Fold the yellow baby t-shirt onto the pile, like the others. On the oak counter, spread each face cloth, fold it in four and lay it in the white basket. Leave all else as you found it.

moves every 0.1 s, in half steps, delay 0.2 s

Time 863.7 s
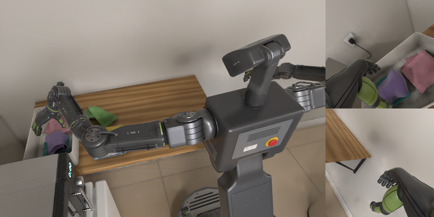C545 R615714513483596521439473574053t515513625i521580625m504580625r488581621l473583610e697655440 L364704428500600500598500520089t515505624i521401625m504401625r488401622l472402606e438661374

L497530482500494500500
L498530487500496500500
L501532491500496500500
L501534494
L500534496
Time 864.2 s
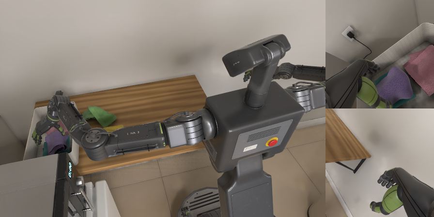C545 R615714513483596521439473574053t515513625i521580625m504580625r488581621l473583610e697655440 L362713424500600500597500524089t515505624i521401625m504401625r488401622l472402606e438661371

L502534497
L502534497
L502534497
L502532497
L503518499
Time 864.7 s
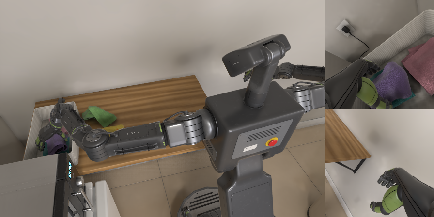C545 R615714513483596521439473574053t515513625i521580625m504580625r488581621l473583610e697655440 L362724423500600500597500526089t515505624i521401625m504401625r488401622l472402606e438663372

L503504499
hold
hold
Lt500494500i500505500m500505500r500505500l500505502
hold
L501494498t500494500i500504500m500505500r500505500l500505502
